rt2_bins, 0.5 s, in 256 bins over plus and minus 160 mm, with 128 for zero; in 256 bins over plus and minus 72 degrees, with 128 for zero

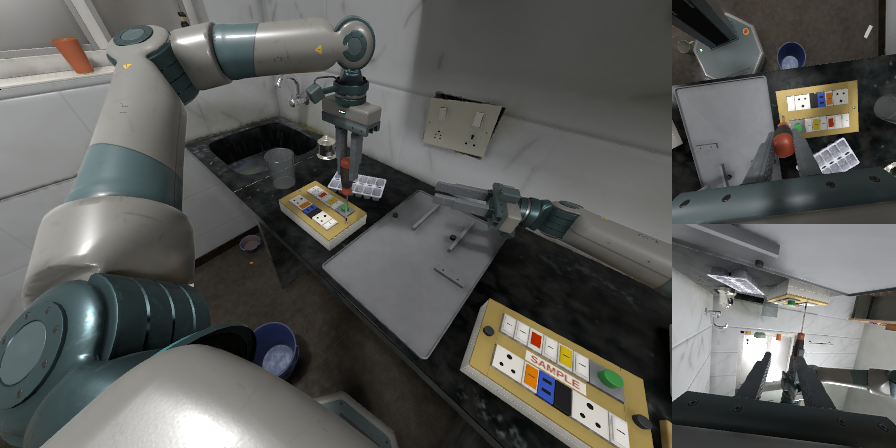R 656 77 1036, -17 98 0, -98 -17 0, 46. L 557 294 1074, 0 0 -100, 20 98 0, 29. Base. Camera 124 46 1387, 59 39 -71, 55 -84 0

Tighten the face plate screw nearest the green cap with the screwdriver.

0 128 128 128 128 128 128 163 127 127 128 128 128 228 216 128 128 128
